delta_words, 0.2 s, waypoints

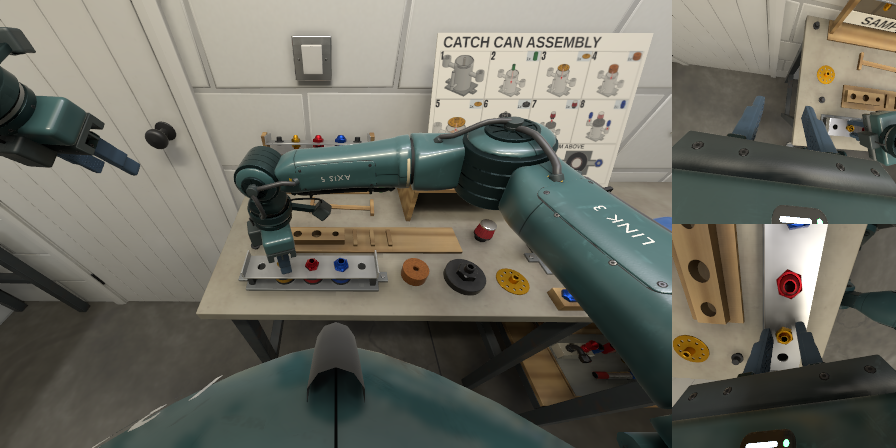R -105 411 298, 0 100 1, 31 0 -95, 31. L -347 210 332, 4 87 49, 100 1 -10, 50. Base. Head 0 46. Camera 473, 0 72 70, 100 0 0

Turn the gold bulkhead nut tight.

R left 2 away 2 ccw 35 close 1 L right 1 B499500500 E499500
